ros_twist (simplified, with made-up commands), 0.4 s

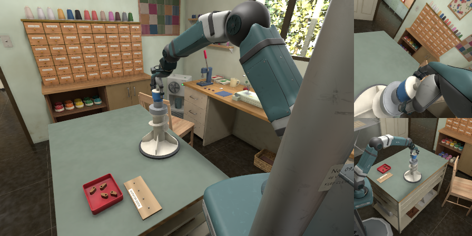R 677 273 326, 0 0 -100, 92 38 0, 67, tips 15 5 124, 22 88 125, 4 87 125. Base. Camera -176 328 635, 87 -16 -46, -17 -99 2

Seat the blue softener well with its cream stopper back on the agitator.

twist: {linear: {x: 0.000, y: 0.000, z: 0.007}, angular: {x: 0.00, y: 0.00, z: 0.00}}
gripper: {position: 0.078}
thumb: {thumb_x: 0.000, thumb_y: 0.000, thumb_z: 0.000}
index: {index_x: 0.000, index_y: 0.000, index_z: 0.000}
middle: {middle_x: 0.000, middle_y: 0.000, middle_z: 0.000}
cmd_vel: {linear: {x: 0.000, y: 0.000}, angular: {z: 0.000}}
